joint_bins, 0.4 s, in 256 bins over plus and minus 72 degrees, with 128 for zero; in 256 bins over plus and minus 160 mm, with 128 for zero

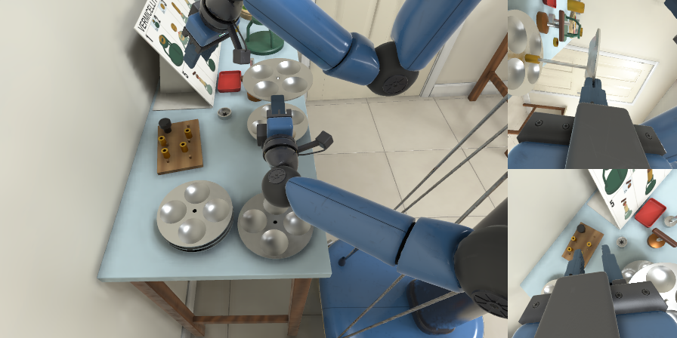R joints 4 10 119 -17 -96 30, 561 -318 1082, 49 -33 -80, -64 -77 -7, 33. L joints -39 10 69 101 -53 -16, 392 -258 995, 0 -100 3, 0 3 100, 3. Torso joints 777. Base. Camera 414 275 1442, 5 -61 -79, -100 0 -6

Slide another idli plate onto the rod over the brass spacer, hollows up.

128 128 117 128 132 128 89 128 129 124 125 129 127 0 128 128 128 128
